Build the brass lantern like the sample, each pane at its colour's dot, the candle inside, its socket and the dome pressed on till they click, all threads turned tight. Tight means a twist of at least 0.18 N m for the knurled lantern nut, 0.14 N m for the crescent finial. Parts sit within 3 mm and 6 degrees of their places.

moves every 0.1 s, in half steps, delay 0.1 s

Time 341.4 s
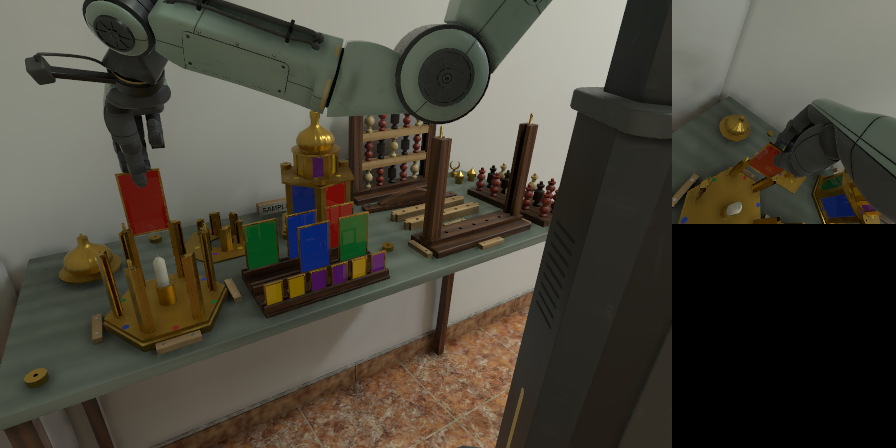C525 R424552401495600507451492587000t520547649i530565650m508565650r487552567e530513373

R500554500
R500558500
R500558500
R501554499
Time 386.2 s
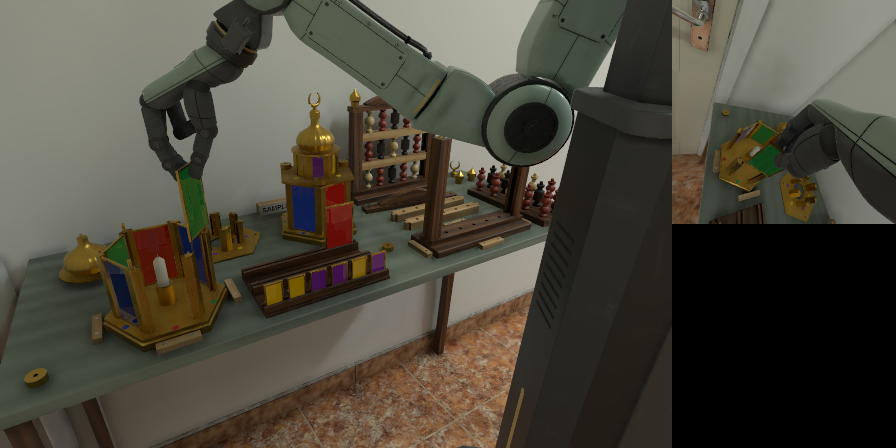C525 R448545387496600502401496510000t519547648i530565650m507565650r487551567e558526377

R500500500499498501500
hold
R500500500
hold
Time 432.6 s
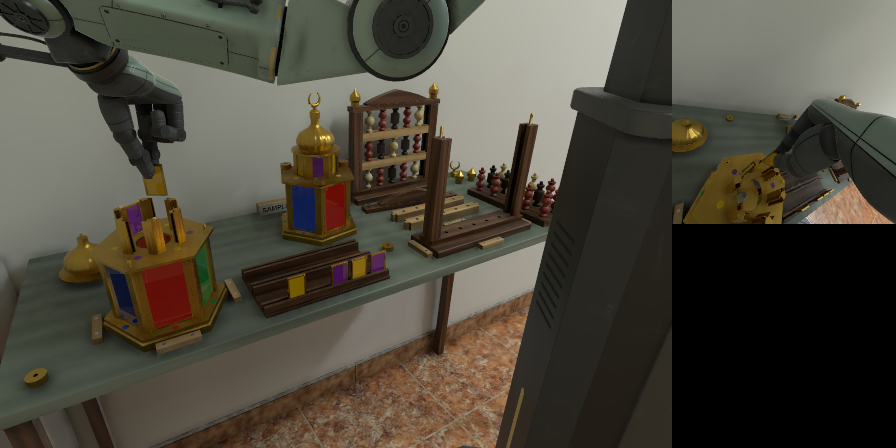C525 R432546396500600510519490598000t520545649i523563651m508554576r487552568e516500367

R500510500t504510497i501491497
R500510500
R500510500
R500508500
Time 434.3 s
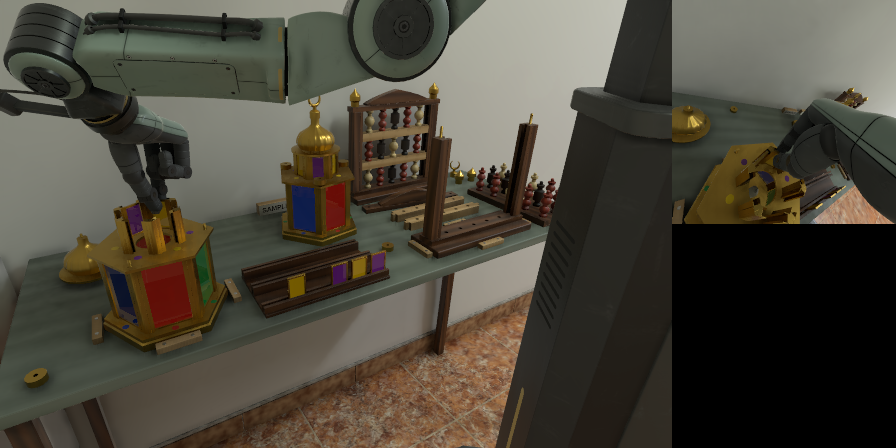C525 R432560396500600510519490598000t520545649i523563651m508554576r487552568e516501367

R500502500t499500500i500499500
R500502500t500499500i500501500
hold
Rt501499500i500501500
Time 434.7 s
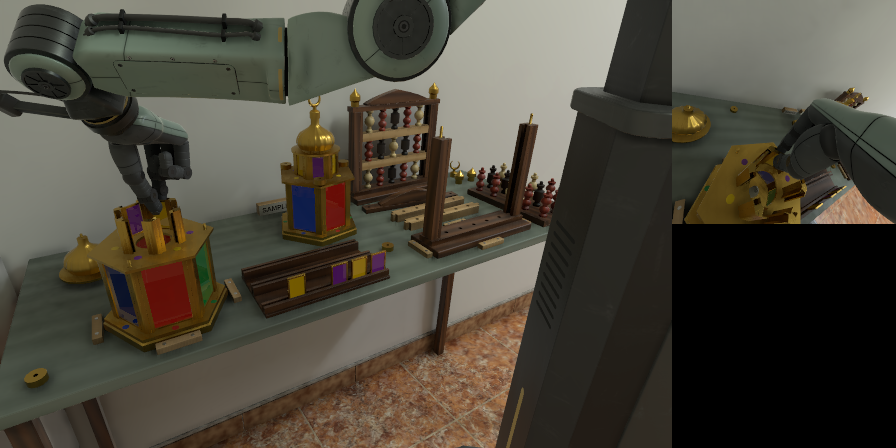C525 R432560396500600510519490598000t519544649i522565651m508554576r487552568e516500367

R501498499t501499500i500501500
R501478499t500495500i499505500m500500501r500500501
R504460501t500499500i499503500m500499504r500499503
R520458502500494500500t500496500i499506500m500501504r500498505
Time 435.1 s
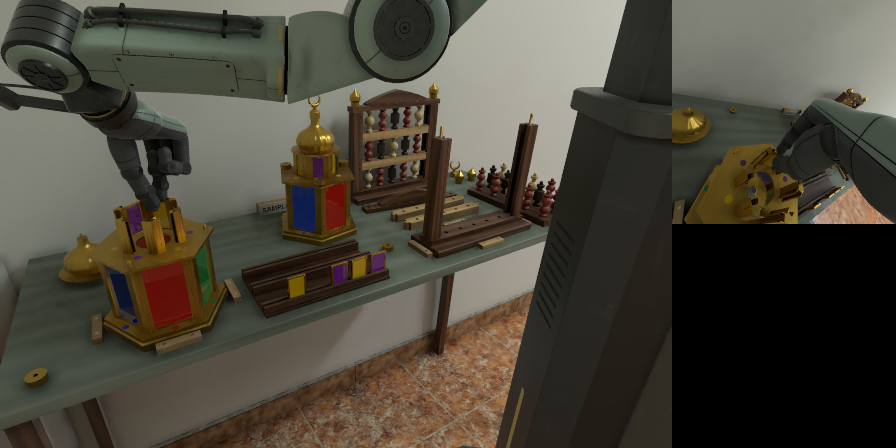C525 R432557396500600510519491598000t520541649i522568651m508554576r487551568e516501367

R540468501500490500500t500494500i499507499m500499507r500498507
R554482498497486500500t499495500m500500505r500499506
R566504499496480499500t500498500m500501504r500499506
R576526500497474497500t500501500m500500503
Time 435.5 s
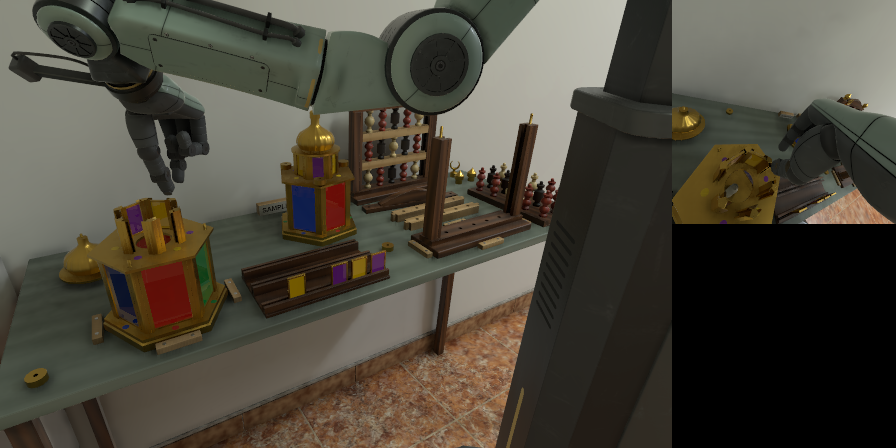C525 R441551396499600508510492599009t519536649i521574650m508553584r487549576e525509368

R583540498499472499500m500500503
R588546497496470499500r500500501
R589552495496470499500m500500502r500500501
R589554495496470499500
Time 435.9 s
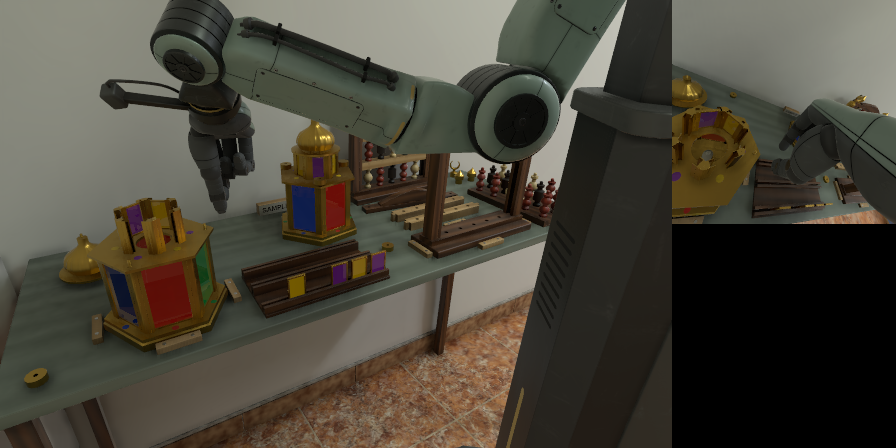C525 R459560395498600505488495599008t520537649i521575650m508554587r487549579e549523370

R586558492497468497500m500499502
R583562492497468497500
R575562493496470496500
R562556495494474497500m500500501
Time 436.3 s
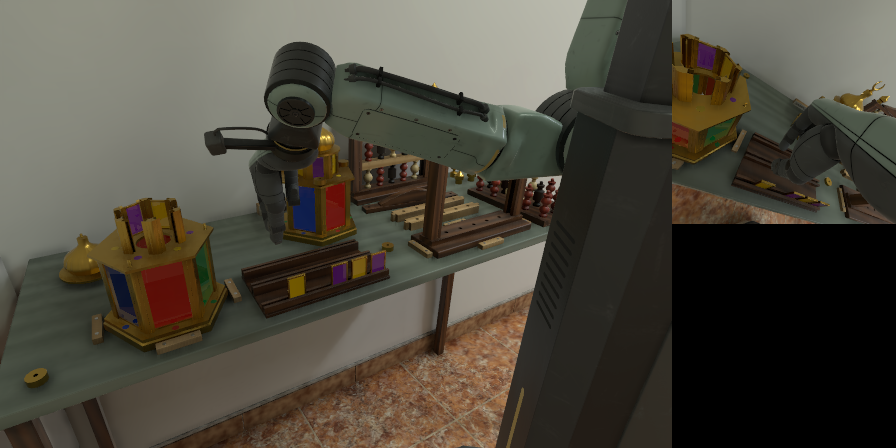C525 R478573393499600502464498593008t520537649i521575650m508553589r487548580e575531372

R544548497497482500500
R527540498500490500500
R513526498499494499500
hold
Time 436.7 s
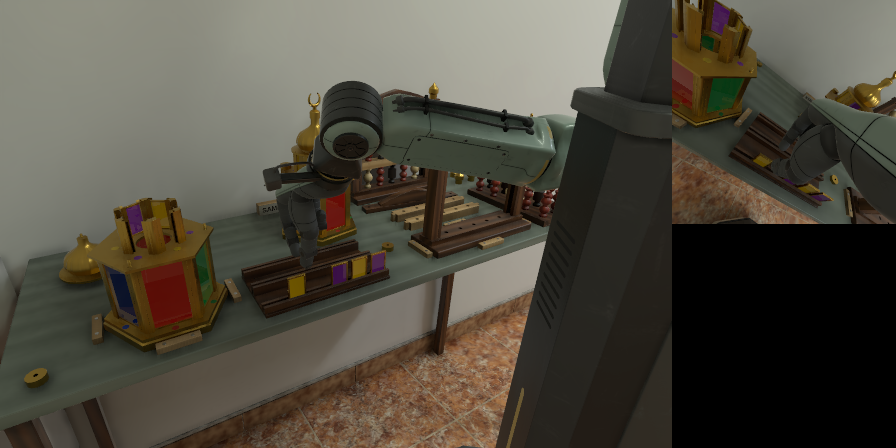C525 R487583392500600500452500588008t520537649i521575650m508553590r487548580e590531373

hold
hold
hold
R491510498
R484522494
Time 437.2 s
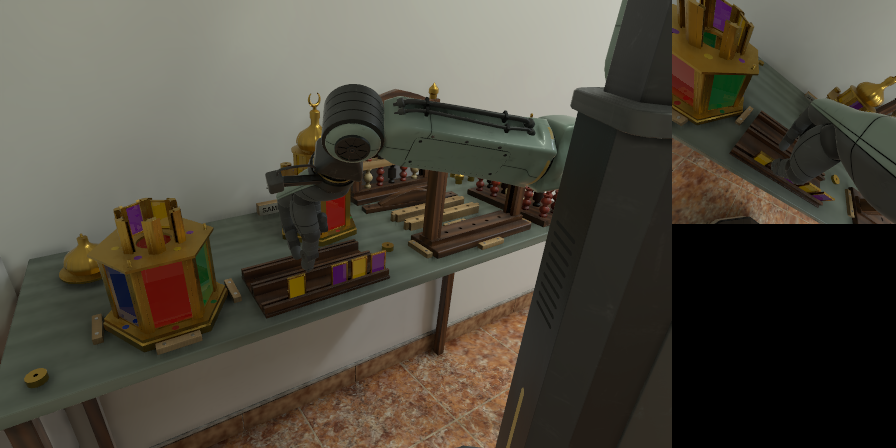C525 R487584392500600500452500588008t520537649i521575650m508553590r487548580e591531373

R486530492
R493532496
R499528499
R500520500
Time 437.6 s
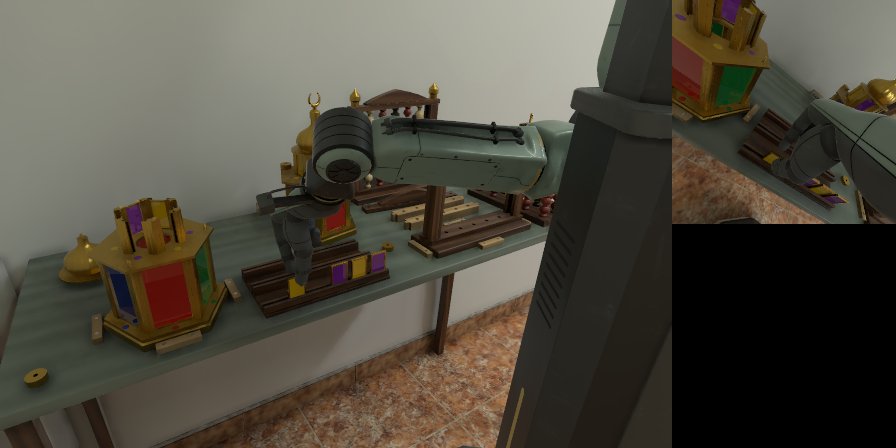C525 R484590391500600500452500588008t520537649i521575650m508553590r487548580e588531373

R500512500
hold
hold
Rt500502500
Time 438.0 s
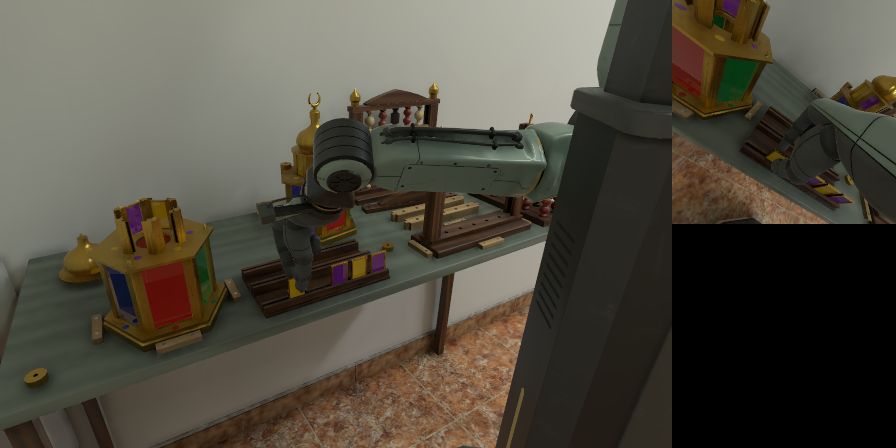C525 R484593391500600500452500588008t520537649i521575650m508553590r487548580e588531373

Rt500505500i500496500
Rt500505500
Rt500505500i501496500
Rt500505500i501496500
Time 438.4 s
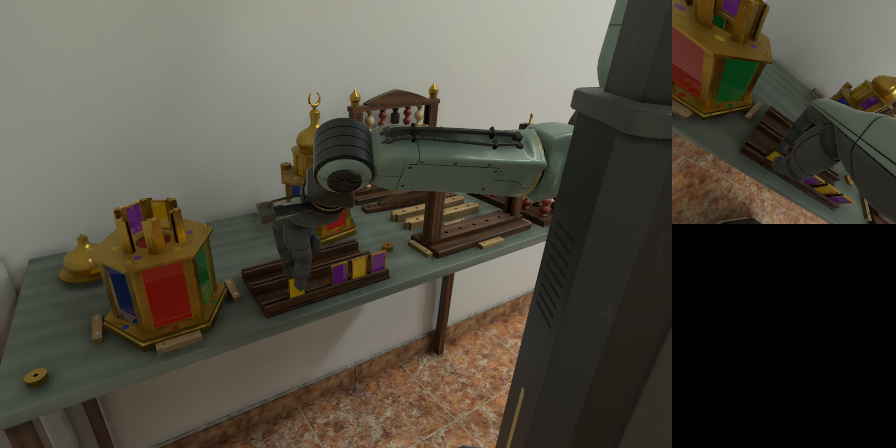C525 R484592391500600500452500588001t520542649i521572650m508553590r487548580e588531373

Rt500505500i501496500
Rt500505500i500496500
Rt500505500i500496500
Rt500501500i500499500
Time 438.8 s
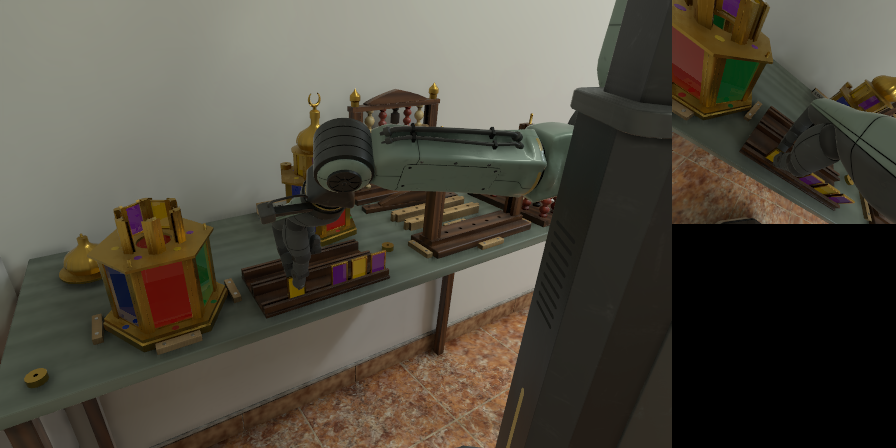C525 R484592391500600500452500588000t520547649i522568650m508553590r487548580e588531373

Rt500504498i501497498m500500499r500500499
Rt500507497i501493497m500500496r500500497
Rt501510496i502490497r500500496
Ri501491497m500500496
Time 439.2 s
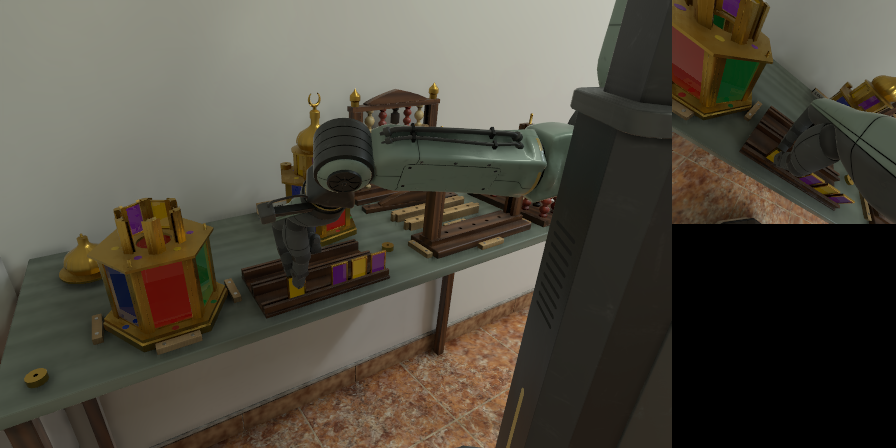C525 R484593391500600500452500588000t520548648i522567650m508553587r487549578e588531373

R500496500m500500496r500500497
R500478500m500500496r500500497
R499456499501496501500m500500496r500500497
R493436496501482501500m500500496r500501497
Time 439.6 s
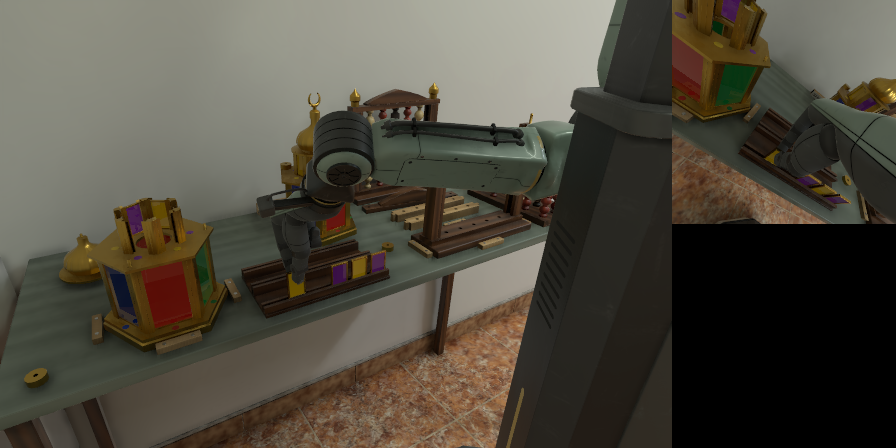C525 R484589391500600500452500588000t520549648i522567649m508553582r487549574e588531373

R481422494500466500500m500500496r500501497
R464410489501454499500
R448406482501446501500m500501497r500501497
R437408480501444501500
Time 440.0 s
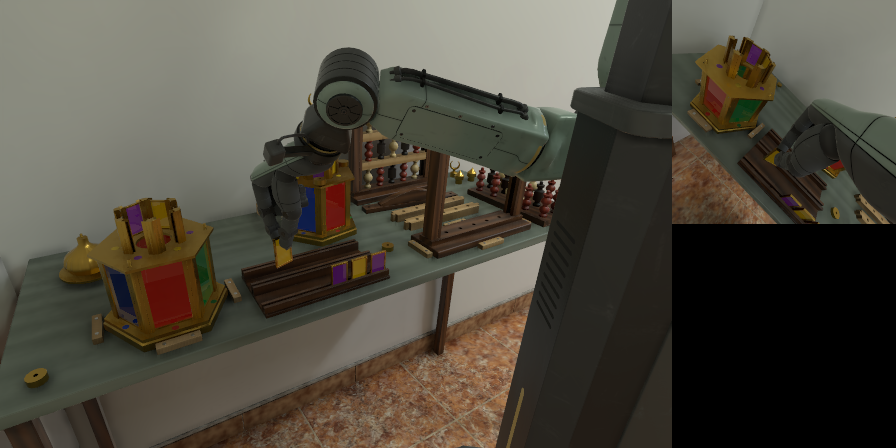C525 R478571389499600501429499571000t520549648i522567649m508553578r487550570e588531373

R428414480501444501500
R419422482500444503500m500500499r500502499
R413430482500444503500
R406438484500444503500
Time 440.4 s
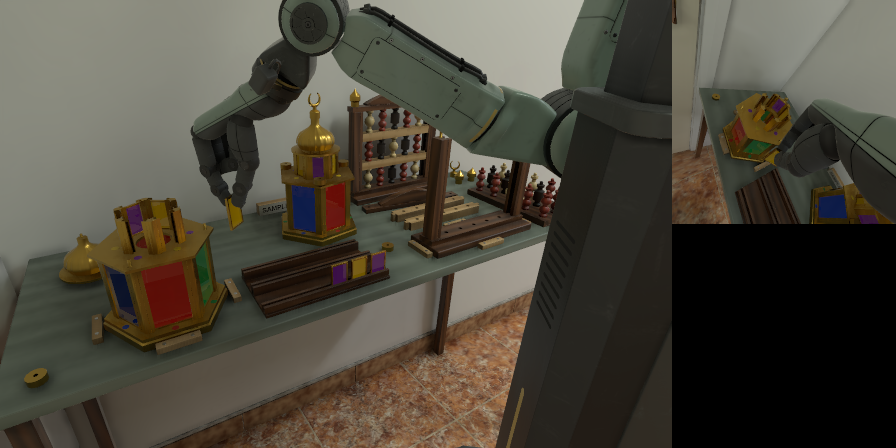C525 R461553385498600501406497534000t520549648i522567649m508554576r487551568e574530374

R399446486499444504500
R396462489497446503500
R398476493499448501500
R407492498500454503500
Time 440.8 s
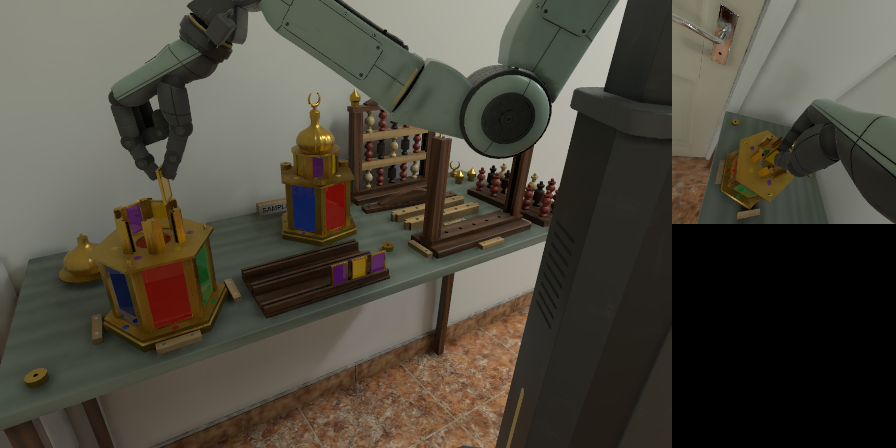C525 R439542382496600500400496492000t520549648i522567649m508554576r487552568e551524378

R422506502499462504500
R449518502497472503500
R469522501499482501500
R489518500
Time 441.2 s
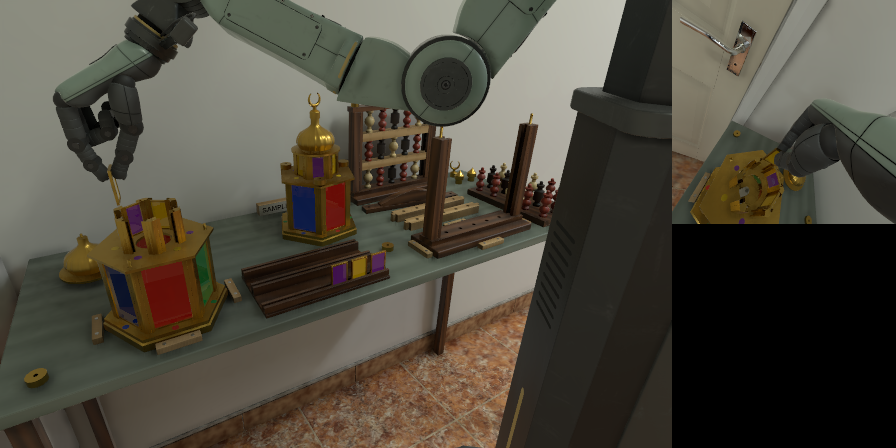C525 R424544382495600498406495466000t520549648i522567649m508554576r487552568e535515383

R497508500
R501502499499500501500
hold
hold
